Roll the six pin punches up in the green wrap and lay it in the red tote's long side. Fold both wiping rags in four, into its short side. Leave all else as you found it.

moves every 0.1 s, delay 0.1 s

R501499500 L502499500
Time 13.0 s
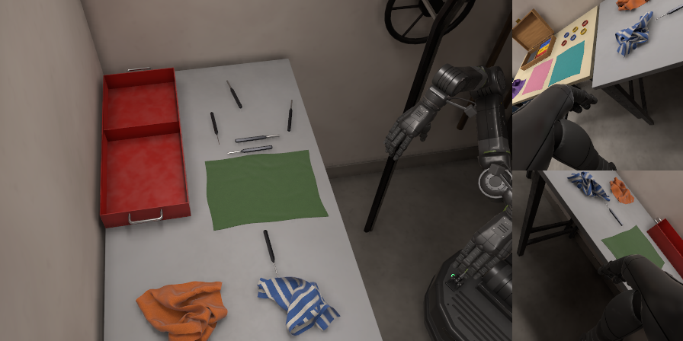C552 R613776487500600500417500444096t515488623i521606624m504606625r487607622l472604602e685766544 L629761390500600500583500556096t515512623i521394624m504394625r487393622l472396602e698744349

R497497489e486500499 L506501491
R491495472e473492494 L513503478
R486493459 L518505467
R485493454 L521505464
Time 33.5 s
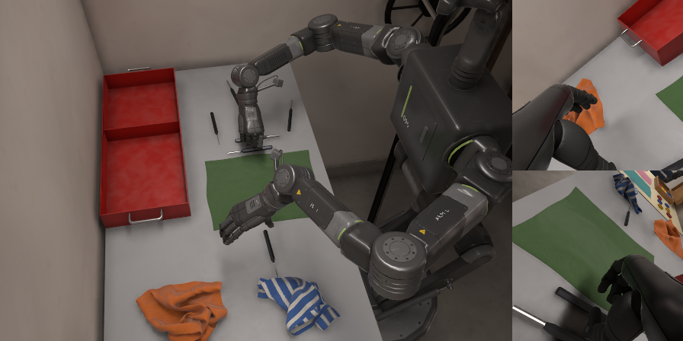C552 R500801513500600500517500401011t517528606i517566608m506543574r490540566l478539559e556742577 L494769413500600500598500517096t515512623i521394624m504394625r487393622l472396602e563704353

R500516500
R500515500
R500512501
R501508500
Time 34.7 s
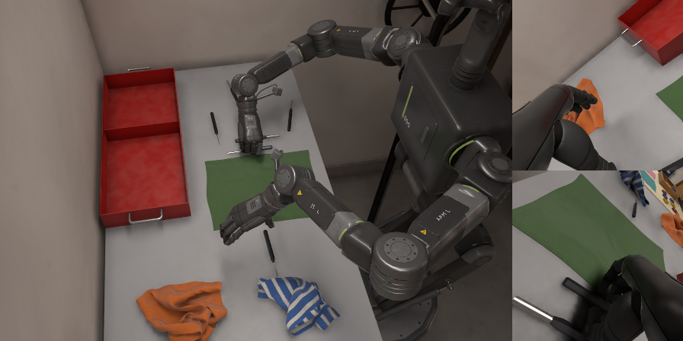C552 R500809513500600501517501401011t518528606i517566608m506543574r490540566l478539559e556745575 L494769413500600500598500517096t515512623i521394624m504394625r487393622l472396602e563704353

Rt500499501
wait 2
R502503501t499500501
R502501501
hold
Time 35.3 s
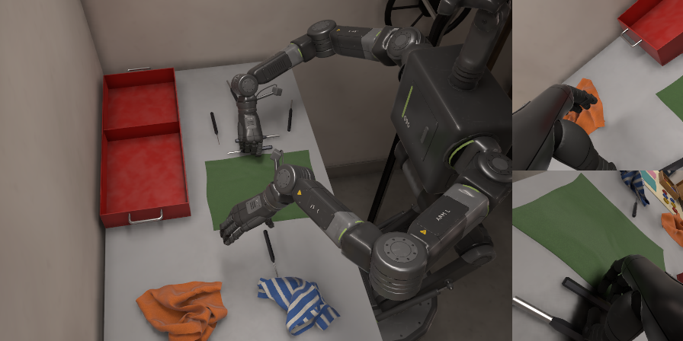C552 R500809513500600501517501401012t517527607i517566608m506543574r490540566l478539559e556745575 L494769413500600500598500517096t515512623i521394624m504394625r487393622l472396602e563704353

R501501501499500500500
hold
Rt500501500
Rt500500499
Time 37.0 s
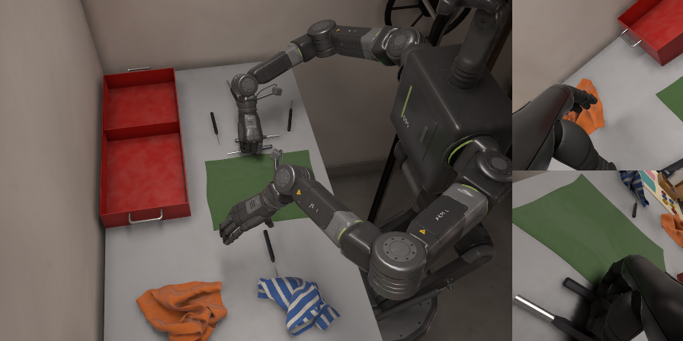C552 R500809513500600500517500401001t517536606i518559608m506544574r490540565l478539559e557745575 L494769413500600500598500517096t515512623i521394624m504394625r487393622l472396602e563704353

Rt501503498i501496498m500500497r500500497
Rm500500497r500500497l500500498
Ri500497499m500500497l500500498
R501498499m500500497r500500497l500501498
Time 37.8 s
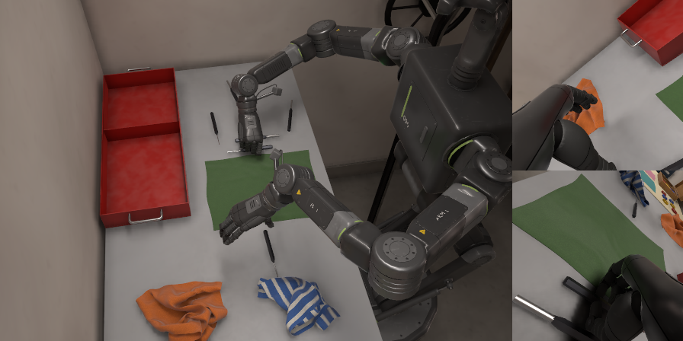C552 R500809513500600500517500401001t518535606i518559608m506544566r490540559l479540553e556745575 L494769413500600500598500517096t515512623i521394624m504394625r487393622l472396602e563704353

hold
Rm500501499r499502499
hold
hold
R501494500
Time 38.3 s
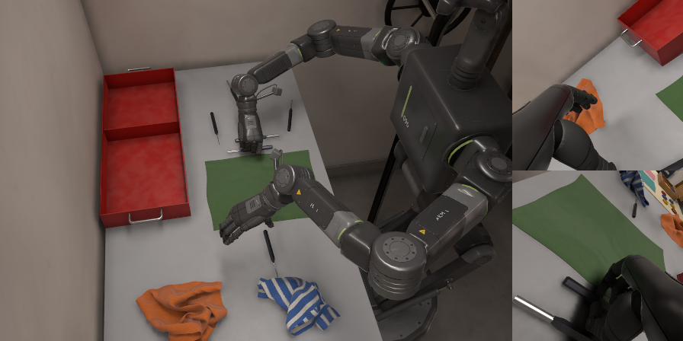C552 R500809513500600500517500401001t518535606i518559608m506545564r490542557l478541552e556745575 L494769413500600500598500517096t515512623i521394624m504394625r487393622l472396602e563704353

R501491500
R501488500
R501488499
R501488499
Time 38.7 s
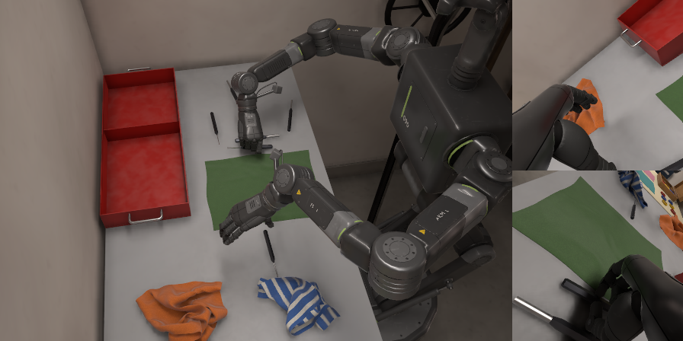C552 R500806513500600500517500401001t518535606i518558608m506545564r490542557l478541552e557744576 L494769413500600500598500517096t515512623i521394624m504394625r487393622l472396602e563704353

R501489499
R502490498500501500500
R503490495500503500500t499504499i500496498
R505491491500509500500e503494505
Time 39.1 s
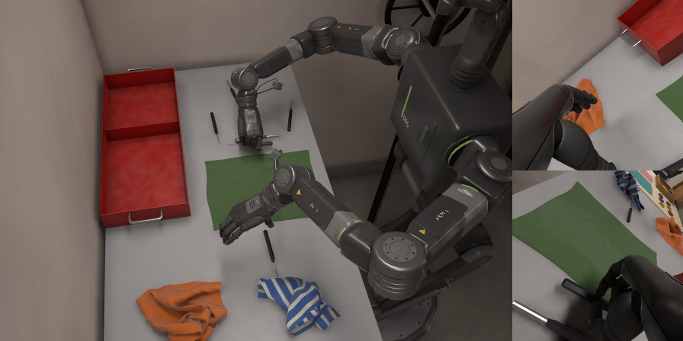C552 R500802513500600500516500401001t518535606i518558608m506545564r490542557l478541552e557743577 L494769413500600500598500517096t515512623i521394624m504394625r487393622l472396602e563704353

R506493488500515500500e506493508
R507496486500518500500
R508497485500519500500
R508497484500518500500
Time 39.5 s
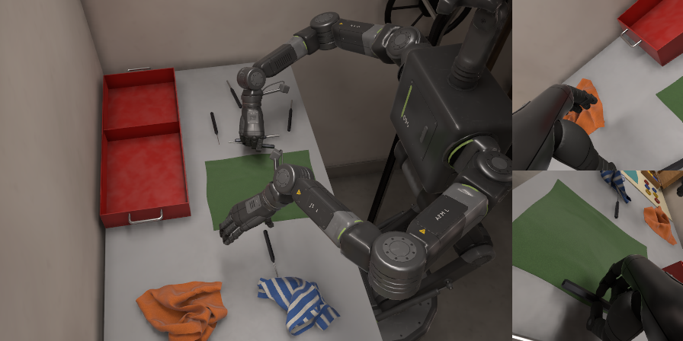C552 R502801508500600500496500400001t517536606i518558608m506545564r490542557l478541552e560741580 L494769413500600500598500517096t515512623i521394624m504394625r487393622l472396602e563704353

R508496484500518500500
R508496484500519500500
R508496484500519500500
R508497484500519500500
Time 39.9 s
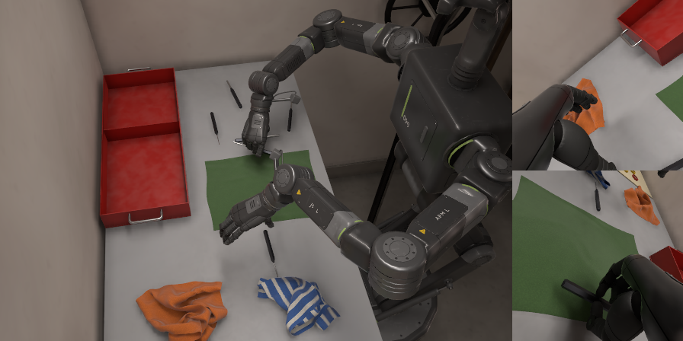C552 R505800502500600500470500404001t517536606i518558608m506545564r490542557l478541552e561740582 L494769413500600500598500517096t515512623i521394624m504394625r487393622l472396602e563704353

R508497484500519500500
R508497484500519500500
R508496484500519500500
R508496484500519500500
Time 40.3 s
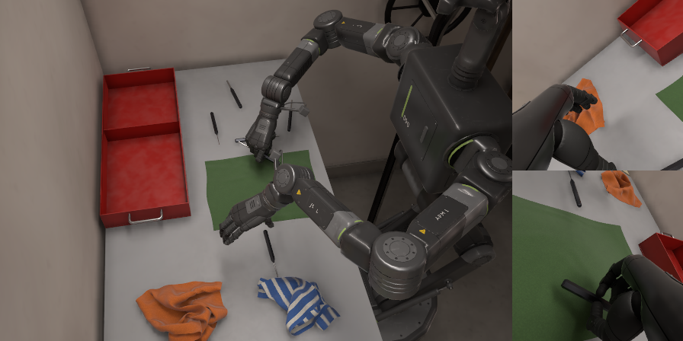C552 R507799496500600500447500416001t517536606i518558608m506545564r490542557l478541552e562742581 L494769413500600500598500517096t515512623i521394624m504394625r487393622l472396602e563704353

R508497483500519500500
R508499483500519500500
R507501483500518500500
R507503483500519500500
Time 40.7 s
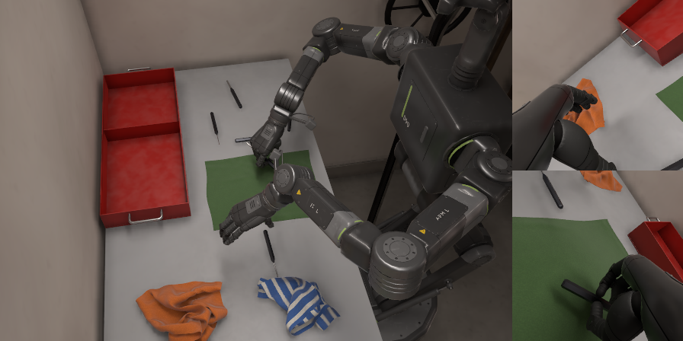C552 R510799489501600500426500432001t517536606i518558608m506545564r490542557l478541552e560749576 L494769413500600500598500517096t515512623i521394624m504394625r487393622l472396602e563704353

R508504483501519500500
R508505483501519501500e494521478
R508505483500518501500
R507505483500519500500
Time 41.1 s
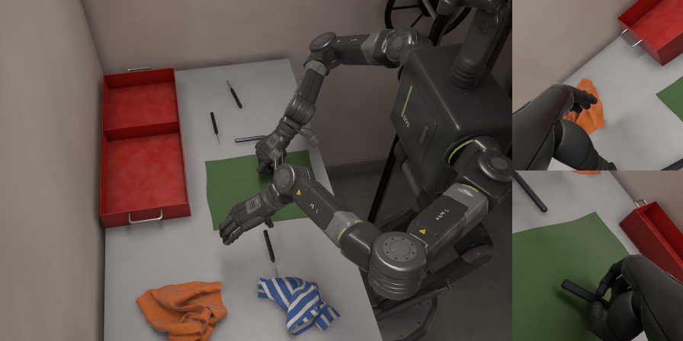C552 R512801482500600500411500454001t517536606i518558608m506545564r490542557l478541552e558757568 L494769413500600500598500517096t515512623i521394624m504394625r487393622l472396602e563704353

R508505483500519500500
R508505483501519500500
R507505484501517500500
R505503490500511500500
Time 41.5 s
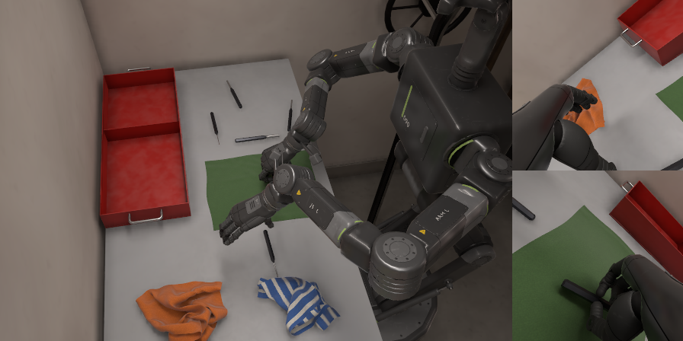C552 R515803475500600500402500479001t517536606i518558608m506545564r490542557l478541552e557767556 L494769413500600500598500517096t515512623i521394624m504394625r487393622l472396602e563704353

hold
R501499500
hold
hold
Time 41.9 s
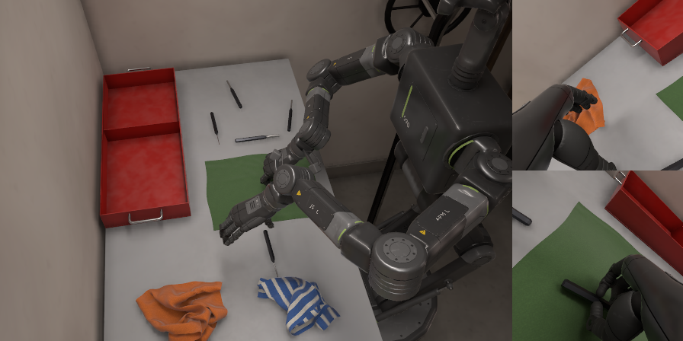C552 R516804473500600500401500485001t517536606i518558608m506545564r490542557l478541552e557768554 L494769413500600500598500517096t515512623i521394624m504394625r487393622l472396602e563704353

hold
hold
R501499501
hold
hold
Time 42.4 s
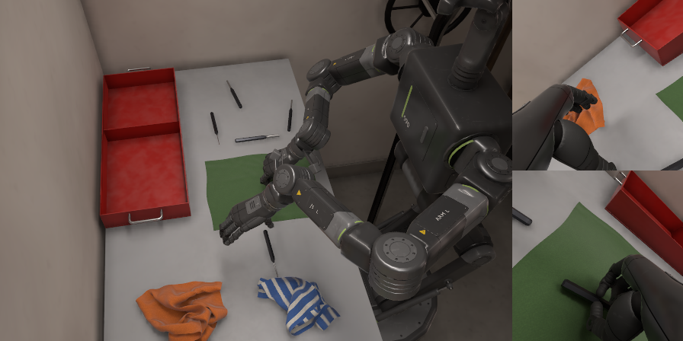C552 R516804474500600500401500485001t517536606i518558608m506545564r490542557l478541552e557768554 L494769413500600500598500517096t515512623i521394624m504394625r487393622l472396602e563704353

hold
R501503500
R501507500
R501510500
R501508500
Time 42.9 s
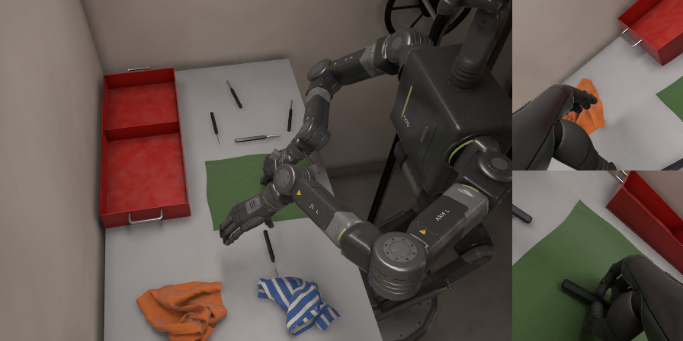C552 R516806474500600500401500485001t517536606i518558608m506545564r490542557l478541552e558769554 L494769413500600500598500517096t515512623i521394624m504394625r487393622l472396602e563704353

R501505500
hold
hold
hold
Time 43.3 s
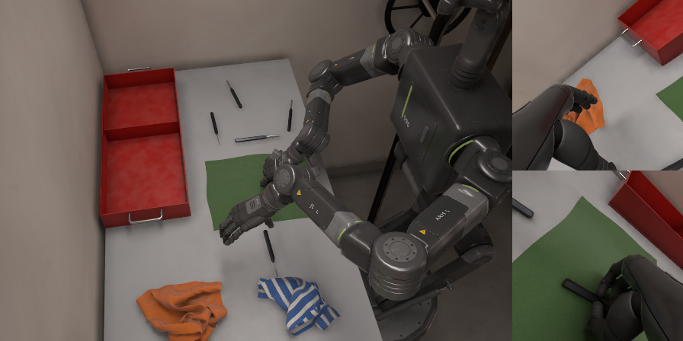C552 R515809474500600500401500485001t517536606i518558608m506545564r490542557l478541552e559769554 L494769413500600500598500517096t515512623i521394624m504394625r487393622l472396602e563704353

Rt500502499i500498499
Rt500501500i500499500
Rt500499500i500501500
Rt500498500i500502500
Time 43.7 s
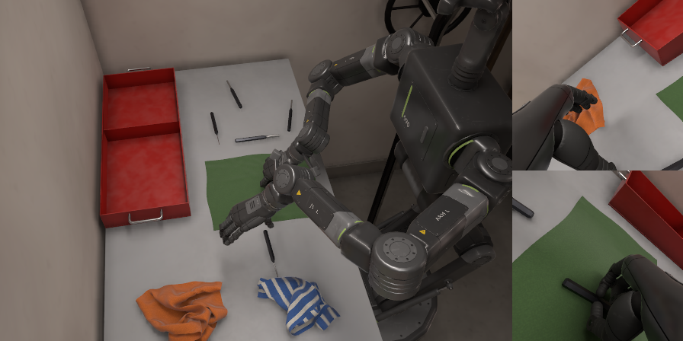C552 R515809474500600500401500485001t517535607i518559608m506545564r490542557l478541552e559769554 L494769413500600500598500517096t515512623i521394624m504394625r487393622l472396602e563704353

Rt500497501i500503500
Rt500496500i499505500m500500502r500499501l500499501
Rt500494501i499506500m500499505r500498503
Rm500500506r501497504l501497503
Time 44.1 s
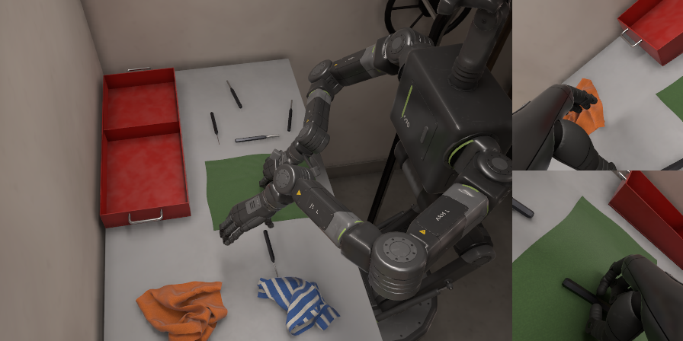C552 R516808474500600500401500485008t517531607i518564608m506544566r490541558l478540553e559769554 L494769413500600500598500517096t515512623i521394624m504394625r487393622l472396602e563704353

Rt500497500m500500506r500499506l501499505
Rt500499499m500500505r500500505
Rm500499504
Rr500500502l500500502
